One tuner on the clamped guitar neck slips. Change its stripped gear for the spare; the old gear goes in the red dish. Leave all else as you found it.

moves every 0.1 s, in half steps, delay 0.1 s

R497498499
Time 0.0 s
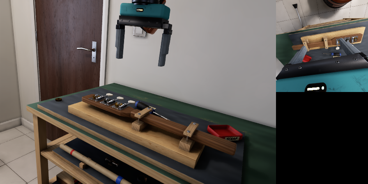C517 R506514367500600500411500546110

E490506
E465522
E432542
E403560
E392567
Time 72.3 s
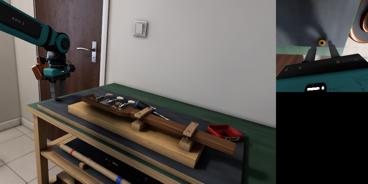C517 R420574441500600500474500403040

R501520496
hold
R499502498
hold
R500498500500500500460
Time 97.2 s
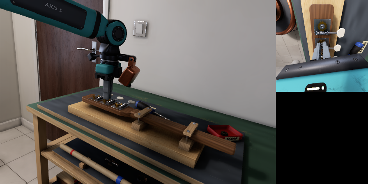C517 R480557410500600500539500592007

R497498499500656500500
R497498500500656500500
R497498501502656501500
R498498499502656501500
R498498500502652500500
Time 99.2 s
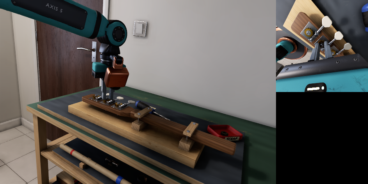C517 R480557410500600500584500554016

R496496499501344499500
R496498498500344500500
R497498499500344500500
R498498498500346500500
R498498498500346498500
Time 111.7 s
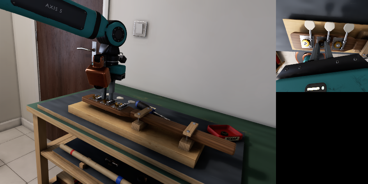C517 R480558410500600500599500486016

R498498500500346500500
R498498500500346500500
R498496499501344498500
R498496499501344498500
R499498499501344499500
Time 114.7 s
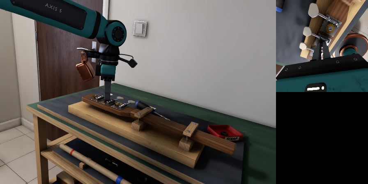C517 R480558410500600500503500400007

R498498498502654500500
R498498499502656499500
R497498499502656499500
R497498500500656500500
R496498499500656500500
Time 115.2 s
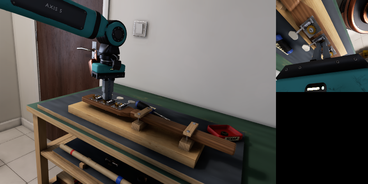C517 R480558410500600500416500446007

R496498498500656500500
R496498499500656500500
R496498500500654500500
R496498501500654500500
R497498499500654500500
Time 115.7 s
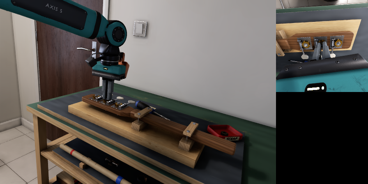C517 R480558410500600500410500545007

R497498499502656499500
R497498500501656499500
R497498501500656500500
R497498501500656500500
R498498500500656500500
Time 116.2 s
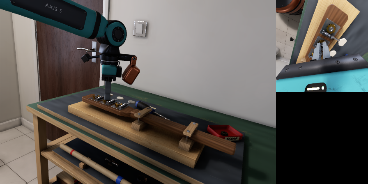C517 R480558410500600500492500600007

R498498500500656500500
R498498500500656500500
R498498501500656500500
R497498500500656500500
R497498500500654500500
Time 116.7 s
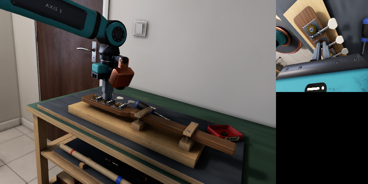C517 R480558410500600500582500557007

R497498501502654501500
R498498499502654501500
R498498500502648500500
R498498500500610500500
R498498501500566500500
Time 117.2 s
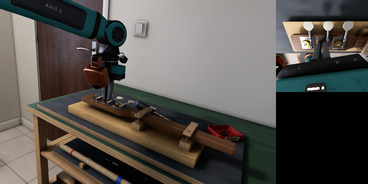C517 R480558410500600500592500461007

hold
hold
hold
hold
R500498500502500499510
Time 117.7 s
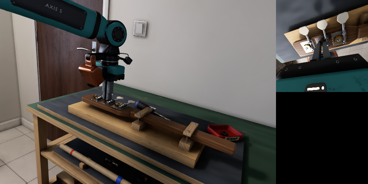C517 R480558410500600500582500443007

R500498500502498499509
R499498498
hold
R496494498500500500500
R497484499
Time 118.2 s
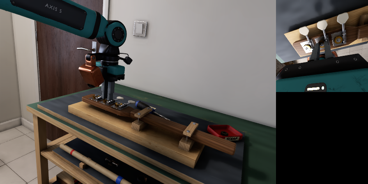C517 R480558410500600500583500444016

R498472501498498501536
R501458509495490503500
R507454522490476507500
R518464541478456510500
R528478560468436513500
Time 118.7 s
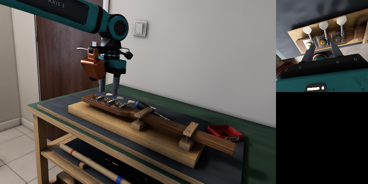C517 R480552412498600497586500449052

R538490577455418513500
R544496590448404510500
R551498597442398503500
R556498602441394498500
R561496606440394488500
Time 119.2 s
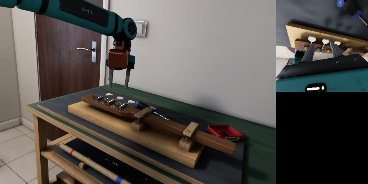C517 R489550427503594466600499504052

R562496608444394482500
R563508597450404477500
R562524580459416474500
R559552549471438478500
R552572521482456484500
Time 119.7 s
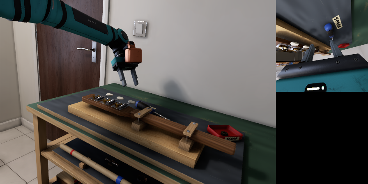C517 R501553446541576450577500563052

R540572500
R527558490497488494500
R514534492
R506516495
hold
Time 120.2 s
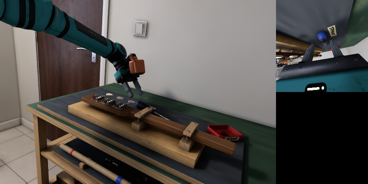C517 R508564446552571452568500574052

hold
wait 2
R504510496
R513524491500502500500
R523540484500504500500
R531548477
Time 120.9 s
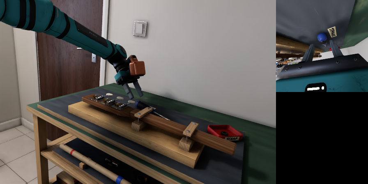C517 R509566446552571452567500574052

R531546474
R526538475
R516524482
hold
R503502494
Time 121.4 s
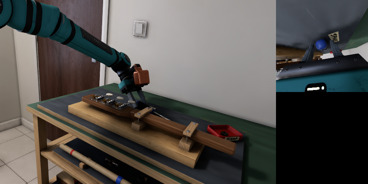C517 R514574442551571451569500573052

hold
R499498499500500500478
R499496499
hold
hold
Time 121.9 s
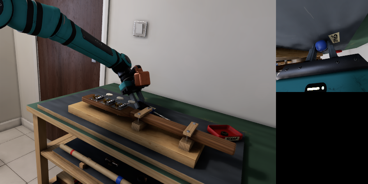C517 R515575442551571451569500573033

hold
R499496499500500500497
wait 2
R499476499510500507500
R500456497518500516500
R504430493529500528500
R509416489534500536500
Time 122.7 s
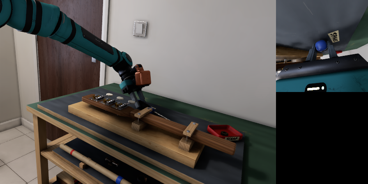C517 R515573441549574454569500573033

R515408483540500542500
R520400478544500546500
R529398470548500551500
R538398461551500554500
R546402453554500554500
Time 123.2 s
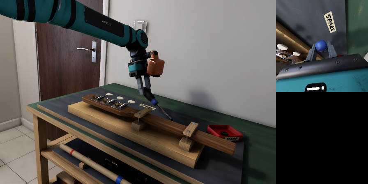C517 R518556438525594476569500572033

R554406446555500555500
R559416441555500555500
R565424438554498556500
R569438434553498555500
R568448432551500553500
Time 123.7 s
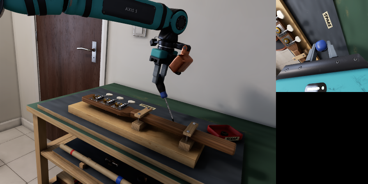C517 R528540428488599511569500572033

R565464432548500548500
R563474435545500545500
R555486442539500541500
R549496450533500535500
R533508465522500523500
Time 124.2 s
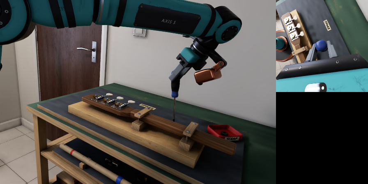C517 R541533416458581540569500572033

R517514481511500512500
R503512492496500496500
R499510496483500483500
R500512497470500468500
R501512499461500459500
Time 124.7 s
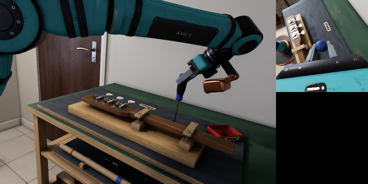C517 R546534412452575546569500572033

R503512500456500454500
R501510499453500451500
R503510497452500449500
R502508496453500451500
R502506496456500454500
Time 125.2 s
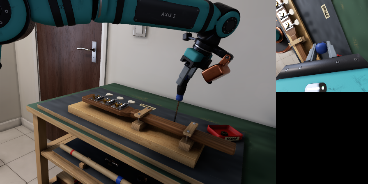C517 R546536411476594523569500573032

R500504497463500461490
R500502497474500472490
R500500497485500484490
R499500496492500491500
hold
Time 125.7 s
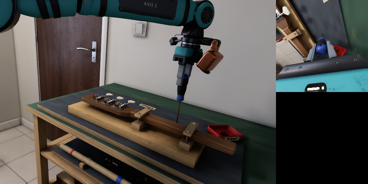C517 R547536411498600502569500573031

hold
R497500500
hold
hold
R497488500
R496472498499498499500
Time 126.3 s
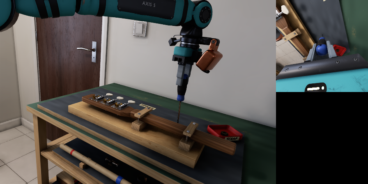C517 R547536411500600501569500573031

R487448498499486499500
R477430497500470500500
R461432493501444501500
R445444491501420502500
R433456490501398502500
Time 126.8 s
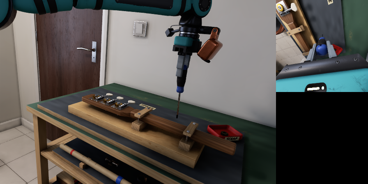C517 R544527410500600500555500584031

R427464489501384502500
R424468487501376502500
R424470489500372502500
R423470490498370502500
R424470491498368502500
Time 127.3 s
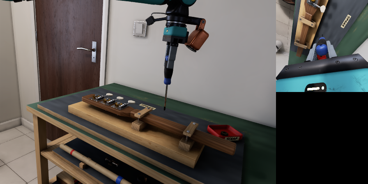C517 R530521408498600500480500598031

R427472493498368501500
R428470496499368502500
R428470496498368503500
R428470499497368503500
R426470500497368502500
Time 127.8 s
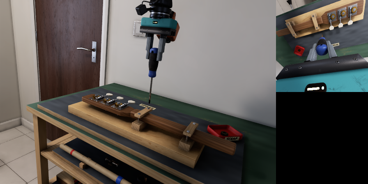C517 R517516408499600497412501547031

R425470502498368501500
R425470505498368500500
R424470504498370500500
R423472506496370499500
R421472505496368499500
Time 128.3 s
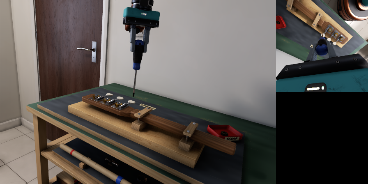C517 R503511408502600495407500462031

R420472506498368499500
R419470504498368499500
R421470505500374497500
R424474504501380497500
R436486503499400498500
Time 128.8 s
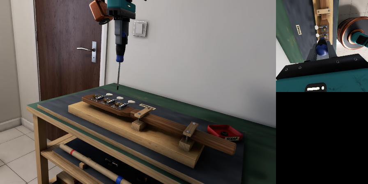C517 R488506410507600498469500405031

R449500502500422498500
R468516501500450498500
R480526500500470500500
R490522497
hold
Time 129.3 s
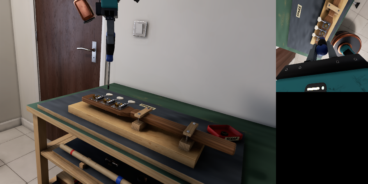C517 R480508410508600501512500401031

hold
hold
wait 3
R498510500500502500500
R498522500
R498532500
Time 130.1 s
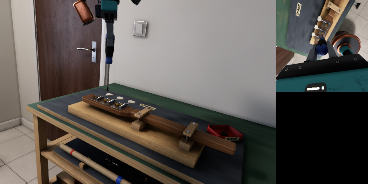C517 R480509410508600501513500401031

R498534500500500498500
R496534497
R496532498498502498500
R498522500500518500500
R498512500500542500500
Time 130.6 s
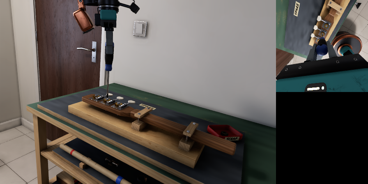C517 R480516410508600501513500401031

R498506500500578500500
R498506500500610500500
R498506498500634500500
R498506498500644500500
R497506497503650501500
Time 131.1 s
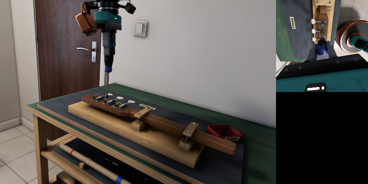C517 R480517410508600496464500407031

R496506498503654501500
R497506497501658501500
R497506501502658501500
R497506501500658500500
R496506499500656500500
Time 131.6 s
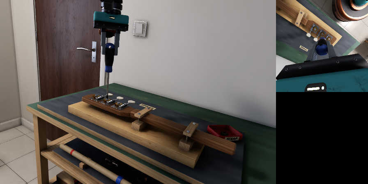C517 R480517410502600492402500482031

R496506500500638500500
R498506499500610500500
R498506501500588500500
R497506499500574500500
R497506500501570502500
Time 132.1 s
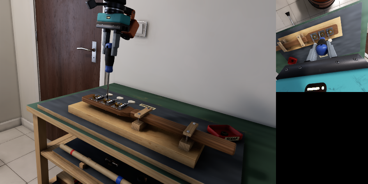C517 R479517410495600493422500562031

R499506499501568501500
R498506499502566501500
R497506500502566501500
R497506501500566500500
R497506501500566500500
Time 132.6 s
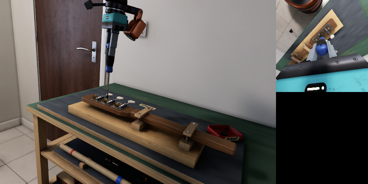C517 R480517410493600497456500590031

R497506501500558500500
R498506499500546500500
R498506500500534500500
R498506500502528502500
R498498498500494500500
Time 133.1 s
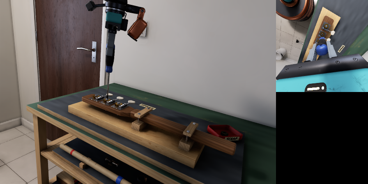C517 R479517410492600499489500599031

R498498498500486500500
hold
hold
hold
R498486500
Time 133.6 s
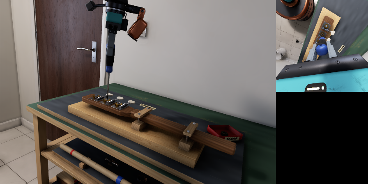C517 R480517410492600499486500599031

R498474500500500498500
R504460499501506494500
R514456498502512488500
R532472502501526478500
R549496508502538466500
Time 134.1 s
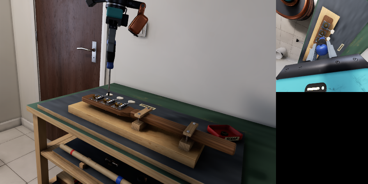C517 R480513410494600499488500599031

R567518518500550456500
R579534527496556448500
R591544539492560444500
R600552552488562443500
R610560564483564444500
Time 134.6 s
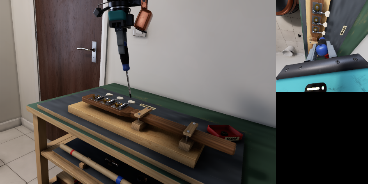C517 R493516414521598495519501598031

R618566573479562446500
R621582576475560452500
R615600574475552457500
R593612557478542466500
R564612541484528477500
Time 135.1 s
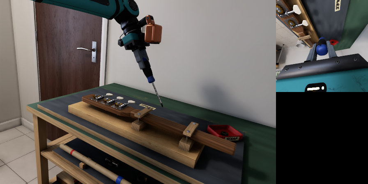C517 R515530427544584469557501582031

R536592520492516486500
R516568510496508493506
R499546508
R487536512497500497500
R476538519
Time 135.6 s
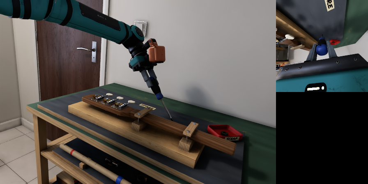C517 R524547432548577457567500574031

R470544524497500497500
R467558529500500500500
R469566528499500499500
R470570524497500497500
R473574521497500497500
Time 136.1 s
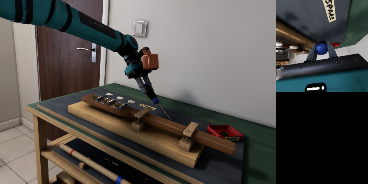C517 R519556437550574455567500574032

R478574517497500497500
R482570513497500497500
R487560509
R488548505499498499500
R493532501
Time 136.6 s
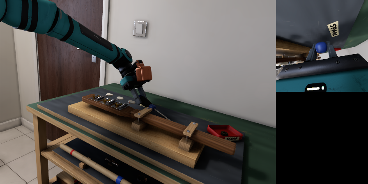C517 R516570440552571453567500574032

R496518501500500500518
hold
R499500499
hold
hold
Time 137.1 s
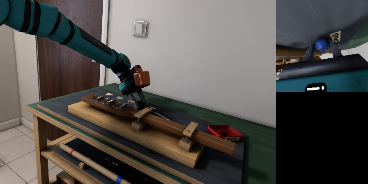C517 R515575441553570453567500574050

hold
hold
R493490504
R484478512
R470456524
R458432535500500500530
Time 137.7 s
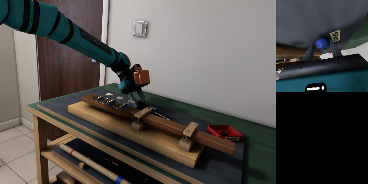C517 R514573441553571453567500574050

R454402538
R455378537
R464370529
R470378521
R479402513
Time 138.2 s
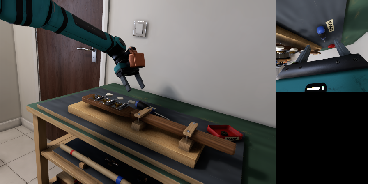C517 R506554448553571453567500574080

R487430506
R493458504
hold
hold
R499496499
